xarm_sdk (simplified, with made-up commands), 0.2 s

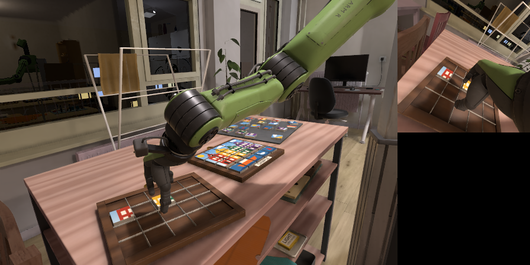R 395 -605 73, 4 -10 -99, -55 -83 6, 34, tips 15 13 124, 15 80 125, 6 44 74, -10 40 66. Base. Camera 726 -342 335, -86 -42 -29, -42 91 -5
arm.set_servo_cartesian([395.0, -605.5, 73.4, 176.7, -5.0, -33.3])
arm.set_gripper_position(302)
arm.move_thumb(14.9, 12.9, 124.1)
arm.move_index(15.1, 80.1, 125.3)
arm.move_middle(6.4, 43.8, 74.2)
arm.move_ring(-9.9, 40.2, 65.5)
base.move(0.0, 0.0, 0.0)

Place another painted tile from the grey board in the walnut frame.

arm.set_servo_cartesian([378.7, -566.7, 70.2, 177.0, 4.7, -32.8])
arm.set_gripper_position(300)
arm.move_thumb(14.7, 12.7, 124.1)
arm.move_index(15.2, 79.7, 125.4)
arm.move_middle(6.4, 43.8, 74.3)
arm.move_ring(-9.9, 40.2, 65.4)
